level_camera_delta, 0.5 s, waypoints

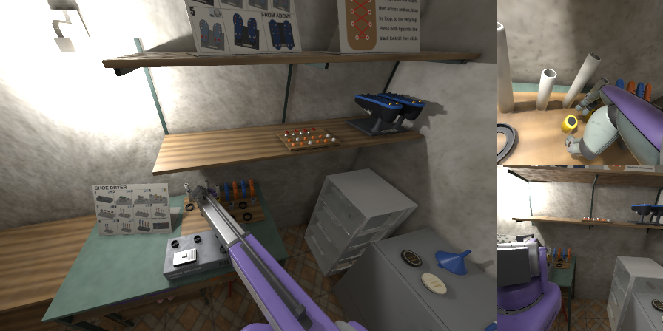R -271 854 751, -18 98 8, 43 0 90, 48, tips 15 16 122, 24 79 123, 6 79 123, -9 32 79, -18 33 70. Base. Camera 922, 0 60 80, 100 0 0

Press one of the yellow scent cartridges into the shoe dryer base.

R500506508501502501501t500500500i500500500m500500500r500500499l500500501 B500500500
